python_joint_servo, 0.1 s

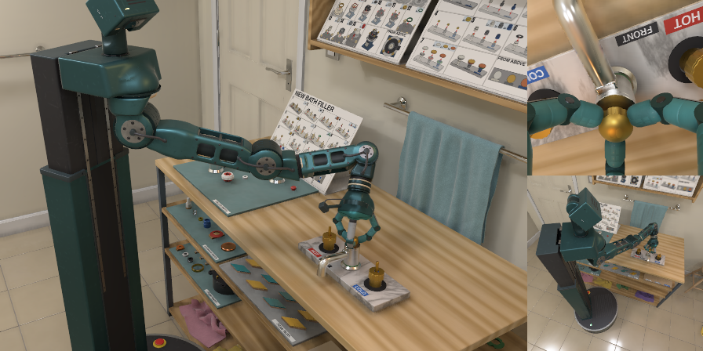R joints -30 68 33 -40 -111 -81, 604 232 95, 0 0 -100, -17 98 0, 23, tips 0 -20 135, 18 10 136, -16 9 136. Torso joints 558. Base. Camera 1005 -1016 899, -43 79 -42, 87 48 1
arm.servo_j([-0.532, 1.180, 0.568, -0.700, -1.933, -1.406])
arm.gripper.move(0.023)
arm.move_thumb(0.000, -0.020, 0.135)
arm.move_index(0.018, 0.010, 0.136)
arm.move_middle(-0.016, 0.009, 0.136)
torso.move(0.558)
base.move(0.000, 0.000, 0.000)

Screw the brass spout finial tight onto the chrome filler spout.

arm.servo_j([-0.541, 1.051, 0.855, -0.733, -1.863, -1.746])
arm.gripper.move(0.025)
arm.move_thumb(0.000, -0.022, 0.134)
arm.move_index(0.019, 0.011, 0.135)
arm.move_middle(-0.017, 0.010, 0.135)
